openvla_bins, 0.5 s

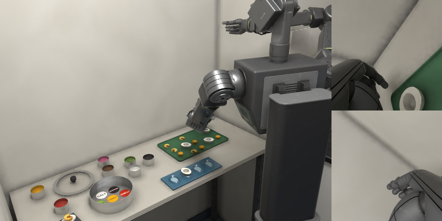R 286 -410 1425, -94 -7 34, 34 -15 93, 81, tips 13 -10 103, 18 89 104, 3 90 105, -11 90 102, -24 88 86. L 240 75 1785, -23 76 61, -67 33 -66, 34, tips 13 -7 104, 13 -71 105, 5 -37 63, -8 -34 56, -18 -32 50. Base. Camera 871, -6 -91 -40

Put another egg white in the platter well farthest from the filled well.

128 128 128 128 128 128 255 128 128 128 128 128 128 128 128 128 128 128 128 128 128 128 128 135 131 128 127 127 108 128 128 128 128 128 128 128 128 128 128 128 128 128 128 128 128 128 128
